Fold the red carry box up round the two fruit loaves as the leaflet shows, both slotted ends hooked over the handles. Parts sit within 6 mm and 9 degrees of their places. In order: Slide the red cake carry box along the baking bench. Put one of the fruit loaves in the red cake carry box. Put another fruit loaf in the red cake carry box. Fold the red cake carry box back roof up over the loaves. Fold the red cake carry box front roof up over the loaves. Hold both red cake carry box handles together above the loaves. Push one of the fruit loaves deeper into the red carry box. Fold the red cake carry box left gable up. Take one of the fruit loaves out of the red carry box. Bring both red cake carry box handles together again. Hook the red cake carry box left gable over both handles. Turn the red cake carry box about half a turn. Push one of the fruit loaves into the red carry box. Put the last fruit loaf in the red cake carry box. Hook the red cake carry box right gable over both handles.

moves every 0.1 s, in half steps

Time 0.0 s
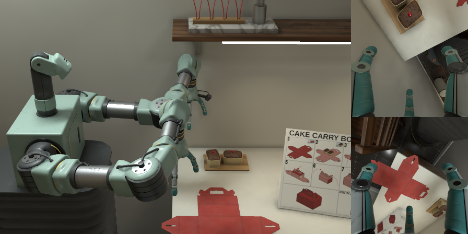C529 R499719544500600500502500600142t500418647i571541647m429541647e480672477 L514727660500600500499500400142t500582647i571459647m429459647e488689598

R498498500 L498498500t500499500i499501500m501501500
R495500488500496500500 L500494494506502502500t500491500i492505500m508505500
R490502469500490500500 L507490486516506503500t500488500i490506500m510506500
R484508441500482502500 L514484473529510508500t500489500i490506500m510505500
R479512410500474502500 L523480460545514511500t500492500i491505500m509505500e484568451
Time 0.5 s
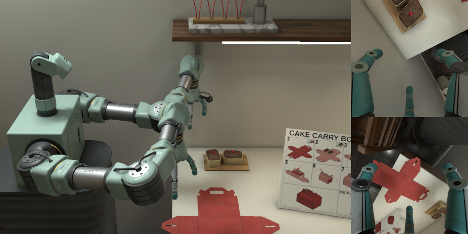C529 R498720538499600500495500600142t500418647i571541647m429541647e478672473 L516726658497599510495510401122t500569647i560466647m440465647e487691595

R474516390500468502500 L528476450555518514500t500494500i490505500m510505500e478598452
R471518379500466502500 L530474444561520515500t500495500i490505500m510506500e476616468
R471518379500464504500 L532476444561520517500t500495500i497502500m503502500e475612482
R471518381500464504500 L532478444561520517500t500493500i496502500m504502500e477600492
R471516381500464504500 L532480448561520517500t500492500i497502500m503502500e480586502
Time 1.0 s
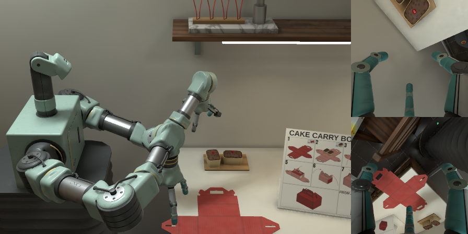C529 R493724513497600500471499596142t500418647i571541647m429541647e465674453 L522721648491585551479549415101t500560647i550471647m450471647e482711587

R471516381500464504500 L532478448561520517500t500499500i493504500m507504500e479574506
R471516381498462504500 L530478448561520517500t500488500i478513498m522513498e483566513
R471518381498462504500 L530478448561520517500t500500499i499501500m501501500
R471518381498464502500 L530480450559520517500t500487499i490506499m510506499
R473516382500464502500 L530480452559520517500t500504499i511494500m489494500
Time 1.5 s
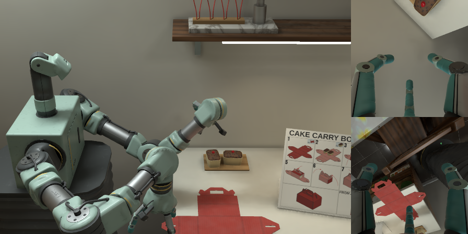C529 R487728488495600499447498585142t500418647i571541647m429541647e447676437 L529716638492554584462576447076t500550646i538478647m462478647e478725588

R473516382500464502500 L530478452561520515500t500503500
R471516381500464504500 L530480454561520515500
R471516381498462504500 L530478454561520517500
R471518381498462504500 L530480454561520517500m498499500
R473518382498462502500 L530480454561522517500e498526532
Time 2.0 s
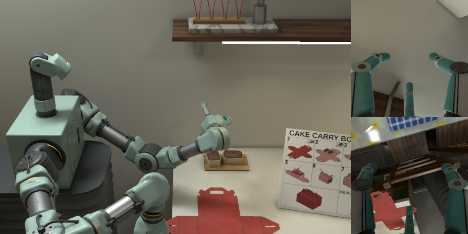C529 R482732463493600498427497568142t500418647i571541647m429541647e428680427 L536710628501513599448585490094t500555647i547473646m452473647e475732591

R473518382498464502500 L529480456561522517500e499524536
R474514394498468502500 L525480460555518514500e499518534
R476512414498472502500 L521486467545514511500
R484506443500480502500 L512488479531510508500
R490502469
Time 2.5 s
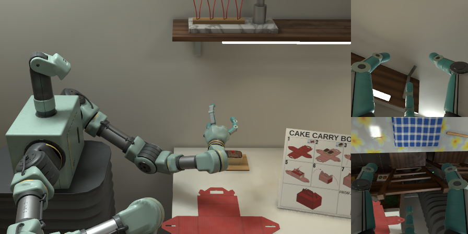C529 R477735445493600496415496553142t500418647i571541647m429541647e416685423 L541707621512482598441578522094t500555647i548473646m452473647e475737597

hold
hold
L498498502
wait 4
R498494504 L496496506
R496494504 L494494506
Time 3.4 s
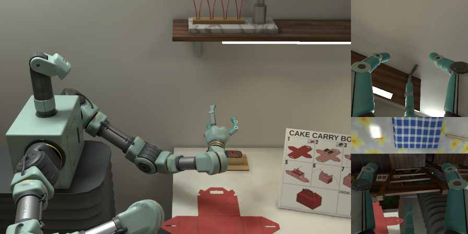C529 R477736443492600496414495552142t500418647i571541647m429541647e415685423 L542706620513479597441577525094t500555647i548473646m452473647e475737597

R496494504 L494494506
hold
hold
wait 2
L498492502502502502500
L500482500504502504500
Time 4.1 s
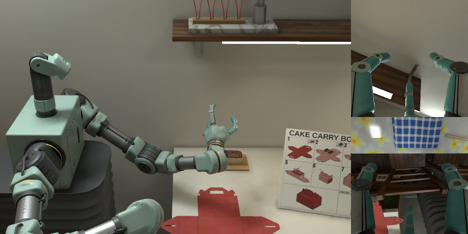C529 R477735443492600496414495552142t500418647i571541647m429541647e415685423 L541706621514479597441576525094t500555647i548473646m452473647e474738598

L500468498509504509500
L503452492513506515500e511490515
L503436486520508522500e514488523
L502422478526508526500e516484529
L500412470534508531500e518484533
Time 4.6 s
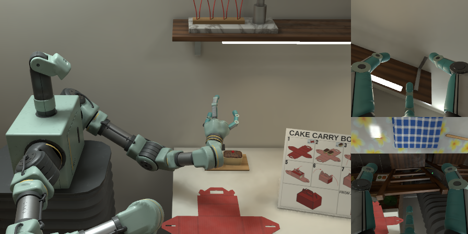C529 R477735443492600496414495552142t500418647i571541647m429541647e415685423 L543694617522469593433564537094t500555647i548473646m452473647e476737601

L499404460541508535500e519482540
L494400445549508540500e519482544
L489400433559506545500e518480550
L482406418569504547500e518480554
L475416404579500548500e518478560
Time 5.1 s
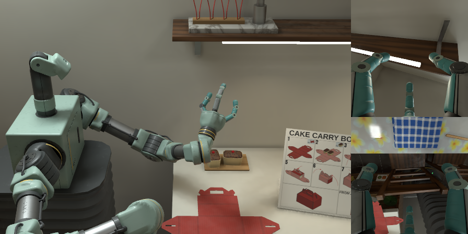C529 R477735443492600496414495552142t500418647i571541647m429541647e415685423 L542674604539445574421522557094t500555647i548473646m452473647e479734611

R498496504 L468432389589496549500e517476563
L461450381597492547500e515476565
L456474372605488544500e513474569
R498496502 L448500370611484539500e509476571
L442526371618482531500e506474573
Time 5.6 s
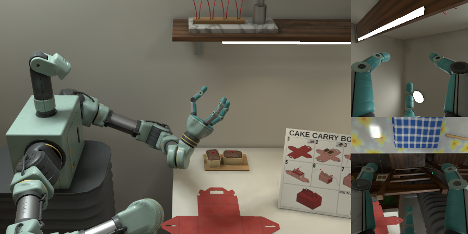C529 R477735443492600496414495552142t500418647i571541647m429541647e415685423 L534666576557423529420458543094t500555647i548473646m452473647e482729624

L435552377620482525500e504474575
L430574388621482517500e502472574
L425594402620482511500e501472572
L422608418616484505500e499468570
L421618434612488501500
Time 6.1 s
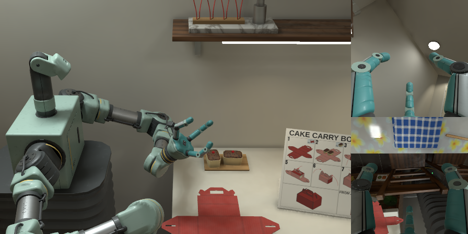C529 R477735443492600496414495552142t500418647i571541647m429541647e415685423 L520684553565430472424436484094t500555647i548473646m452473647e482725639

L419620452605492496500
L422618468595496493500e492476558
L423608480583500492500
L431596491573502492500
L436584497561504493500
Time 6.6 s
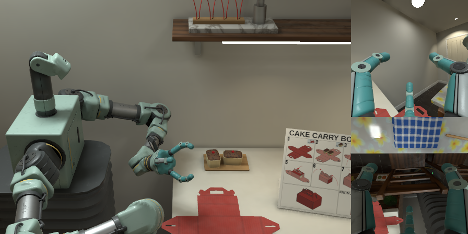C529 R477735443492600496414495552142t500418647i571541647m429541647e415685423 L505708546564456436423462449094t500555647i548473646m452473647e481721650

L446568502551506494500
L458552505538506495500
L470534504526504498500
L482518505
L490506503506502498500
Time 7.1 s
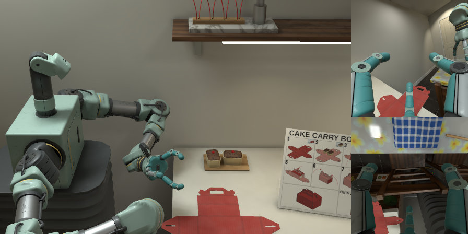C529 R477735443492600496414495552142t500418647i571541647m429541647e415685423 L498717546561470427421476444094t500555647i548473646m452473647e480718655

hold
L498498502
hold
hold
hold
L496494500500500502500
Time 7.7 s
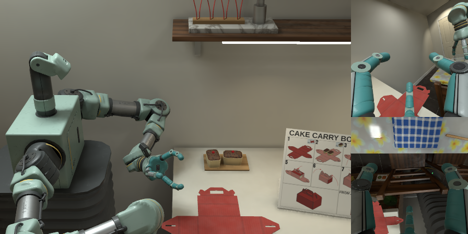C529 R477735443492600496414495552142t500418647i571541647m429541647e415685423 L498718546560470426420477444094t500555647i548473646m452473647e479718655

L491476487499508510500
L484454473500518522500
L475422454499532534500
L469402439499542544500
L463390433498548550500
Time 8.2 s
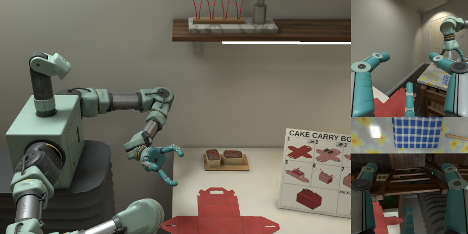C529 R477735443492600496414495552142t500418647i571541647m429541647e415685423 L494706537551481416418461459094t500555647i548473646m452473647e484703652

L461392433496552550500
L460396441494552548500
L464402447491552543500
L463410453487550539500
L467416457485550535500
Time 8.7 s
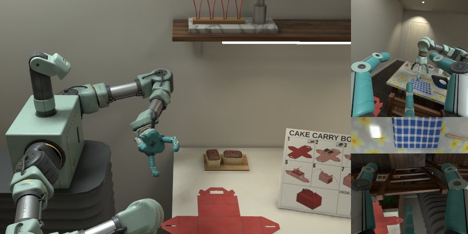C529 R477735443492600496414495552142t500418647i571541647m429541647e415685423 L487688526525488404424436488094t500555647i548473646m452473647e485682650

L467424463481548533500
L468432469480548529500
L468440475476546526500
L469446482472544522500
L471452490468542520500
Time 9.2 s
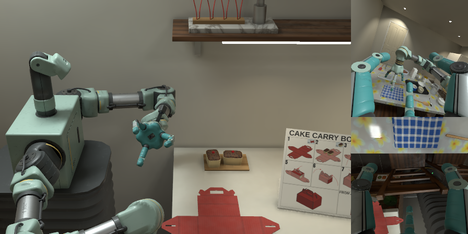C529 R477735443492600496414495552142t500418647i571541647m429541647e415685423 L479673518493474404443422525094t500555647i548473646m452473647e487697645

L472458496465540515500
L474466502461538513500e462698395
L475472506459536513500e441696373
L477480512455536511500e419688355
L477486516453532510500e403664348
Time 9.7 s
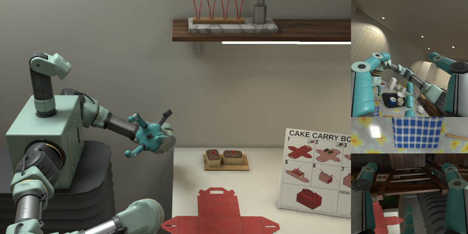C529 R477735443492600496414495552142t500418647i571541647m429541647e415685423 L474666519473448419462429559094t500555647i548473646m452473647e480735625

L480492521457528507500e408624367
L484494521463520505500e422586392
L489496515476512502500e449546430
Le473522462
hold
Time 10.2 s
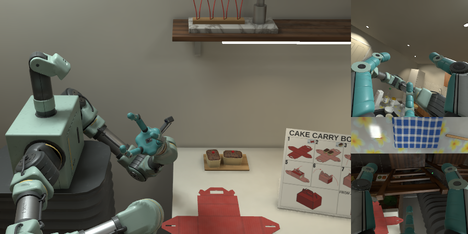C529 R477735443492600496414496552142t500418647i571541647m429541647e415685423 L471665522466432435471441576094t500555647i548473646m452473647e465752605

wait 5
L496498502
hold
hold
B500500502
B500500508
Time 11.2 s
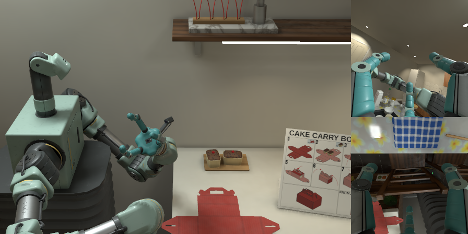C529 R477735443492600496414495551142t500418647i571541647m429541647e416685423 L471665522466432435471441576094t500555647i548473646m452473647e465753605

B500499517
B500499527
B499499536
B499499544
B499498551
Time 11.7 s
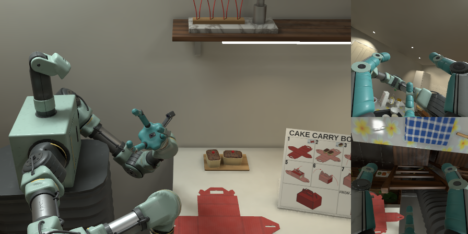C529 R490735454493600495409495542142t500418647i571541647m429541647e431685426 L475665531474432431463441572094t500555647i548473646m452473647e460753613

B500498558
B499498565
B499497570
B499497575
B499497578
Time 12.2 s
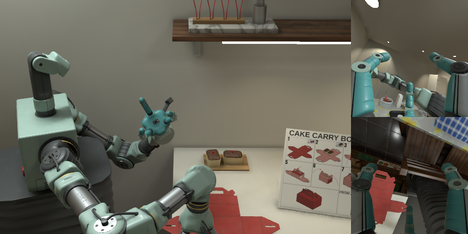C529 R515735481494600494402495518142t500418647i571541647m429541647e464685440 L481665552491432427446441561094t500555647i548473646m452473647e446753627

B499498580
B499497582
B499497582
B499497581
B500497580
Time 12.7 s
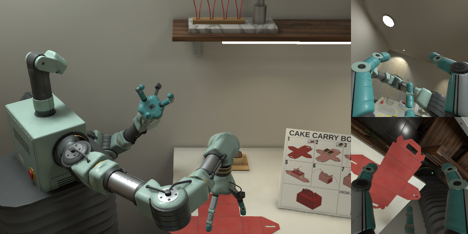C529 R534735521496600492401495487142t500418647i571541647m429541647e498685467 L481665579514432428431441542094t500555647i548473646m452473647e425753641

B499497577
B499498573
B499498567
B499498562
B499498555
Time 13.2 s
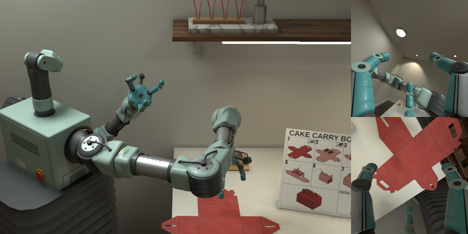C529 R540735557498600492407495464142t500418647i571541647m429541647e520685498 L475665600531432433422442524094t500555647i548473646m452473647e404753646

B500498548
B500499540
B500499532
B500499522
B500499513
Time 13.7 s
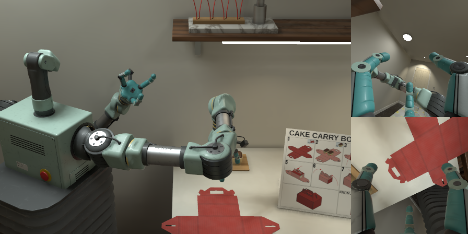C529 R540735581500600491414495449142t500418647i571541647m429541647e529685517 L468665613541432439420441511094t500555647i548473646m452473647e392753647

hold
hold
hold
hold
hold
R498512498
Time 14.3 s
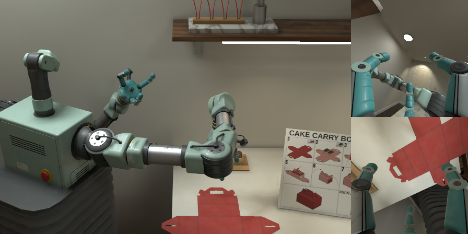C529 R540735582500600492414495448142t500418647i571541647m429541647e529685518 L468665613542432440420442510094t500555647i548473646m452473647e392753647

R498528498500502500500
R498552496500504500500
R498570496
R498582494500504500500
R498586496500504500500
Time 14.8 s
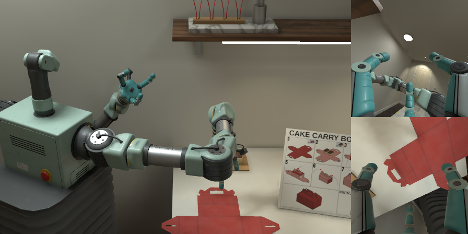C529 R540744582500600491414495450142t500418647i571541647m429541647e529687517 L468665613542432440420441510094t500555647i548473646m452473647e392753647

R498574496500504498500
R498558496500504498500
R496534498
R496514498
hold
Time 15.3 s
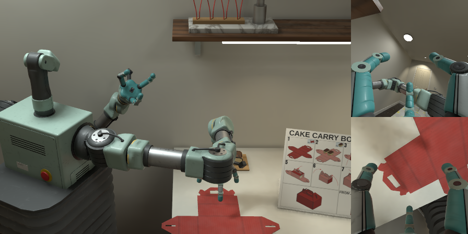C529 R540758581500600491412496452142t500418647i571541647m429541647e529690517 L468665613542432440420441510094t500555647i548473646m452473647e392753647

hold
hold
R498514500
R498532500
R498554500
R496564500
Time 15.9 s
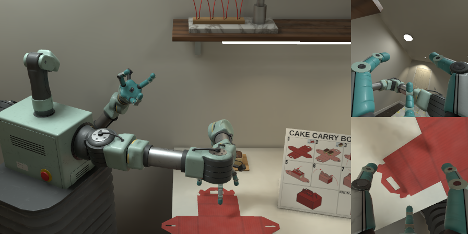C529 R540763581500600491412496452142t500418647i571541647m429541647e529691518 L468665613542432440420441510094t500555647i548473646m452473647e392753647

R496560500
R496548500
R496532500
R496522500
R490512503
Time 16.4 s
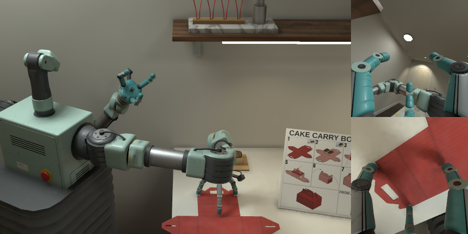C529 R540773581500600491412496452142t500418647i571541647m429541647e530693520 L468665613542432440420441510094t500555647i548473646m452473647e392753647

R483506511502502500500
R473502518
R464502523500502500500
R454502531498504500500e511496539
R447502538t500502501m500499500e510494547
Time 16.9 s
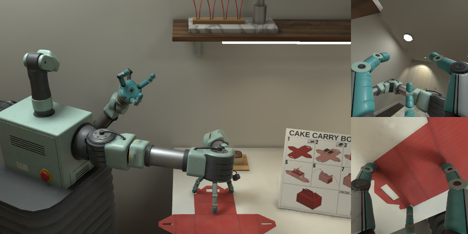C529 R536773585500600492411496454142t500416646i571541647m429542646e531693523 L468665613542432440420441510094t500555647i548473646m452473647e392753647

R441500542498504500500t500503501
R438500545498504500500
R436500545498506500500m500498501
R434500547498506500500t500504502
R434500547498506500500
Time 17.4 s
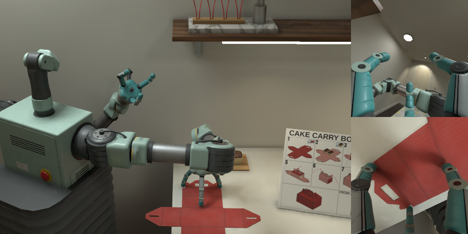C529 R524773594499600492410496457142t500417646i571541647m428542646e532692533 L468665613542432440420442510094t500555647i548473646m452473647e392753647

R436502549m501497501
R438502551
R440502554
R444502556498496500500t500504501e500498580
R447502558498492500500
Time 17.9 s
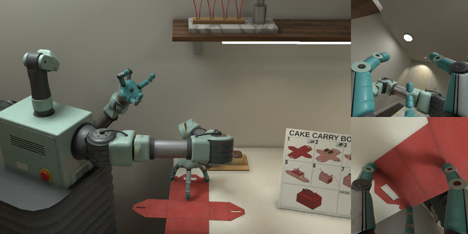C529 R512773605500600492409496458142t500417646i571541647m428541647e533693546 L468665613542432440420442510094t500555647i548473646m452473647e392753647

R455500563498490502500
R463500567498490502500
R474500572498490502500
R482500575t500505502m502497501
R490500575
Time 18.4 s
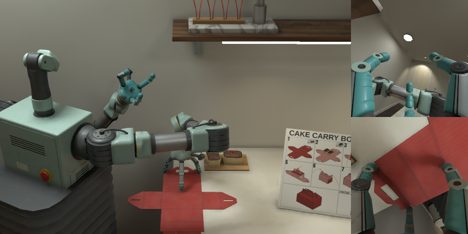C529 R506773619500600492412496453142t500418646i571541647m428541646e531693562 L468665613542432440420442510094t500555647i548473646m452473647e392753647

R494502576
R497502568
R495502560
R496502554m503497501
R498502550500498502500
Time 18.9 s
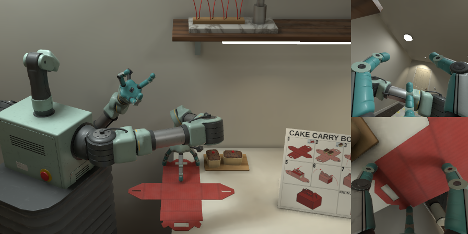C529 R506773633501600492412496453142t500418647i571541647m428541646e528693575 L468665613542432440420442510094t500555647i548473646m452473647e392753647

R499502544
R499502540m503496502
R498502532
R498502524498498502500
R497502514
